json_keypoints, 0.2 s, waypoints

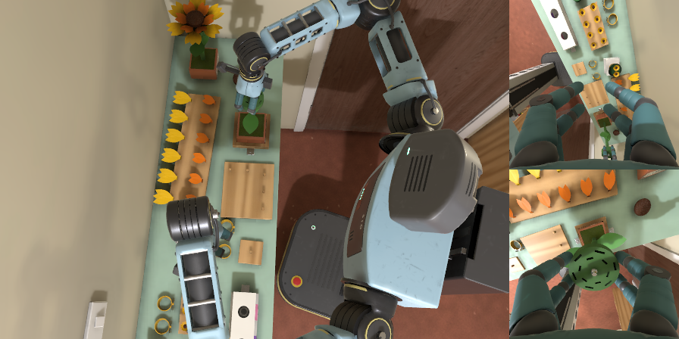R 467 -245 247, 1 0 -100, -1 -100 0, 56, tips 19 -36 131, 19 36 131, -19 36 131, -19 -36 131. L 426 167 390, 0 0 -100, 100 -8 0, 29, tips 19 23 131, 19 -22 131, -19 -22 131, -19 22 131. Base. Camera 288 254 1284, 9 -28 -95, -94 -33 0
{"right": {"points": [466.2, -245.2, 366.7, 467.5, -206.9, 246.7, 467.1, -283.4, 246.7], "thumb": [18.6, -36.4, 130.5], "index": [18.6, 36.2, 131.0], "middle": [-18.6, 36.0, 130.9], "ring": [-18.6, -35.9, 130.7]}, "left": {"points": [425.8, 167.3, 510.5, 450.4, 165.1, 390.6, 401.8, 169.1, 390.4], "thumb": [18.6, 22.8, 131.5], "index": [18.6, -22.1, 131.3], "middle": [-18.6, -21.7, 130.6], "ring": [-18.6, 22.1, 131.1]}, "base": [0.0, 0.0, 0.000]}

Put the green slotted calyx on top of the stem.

{"right": {"points": [466.0, -245.9, 364.8, 467.6, -214.9, 244.8, 467.2, -276.6, 244.7], "thumb": [18.5, -30.6, 130.4], "index": [18.6, 23.7, 129.4], "middle": [-18.6, 23.5, 129.3], "ring": [-18.6, -22.9, 129.0]}, "left": {"points": [425.5, 167.5, 510.6, 450.2, 165.1, 390.7, 401.5, 169.1, 390.6], "index": [18.6, -22.0, 131.4], "middle": [-18.6, -21.5, 130.3], "ring": [-18.6, 22.4, 131.1]}, "base": [-0.1, -0.1, 0.000]}
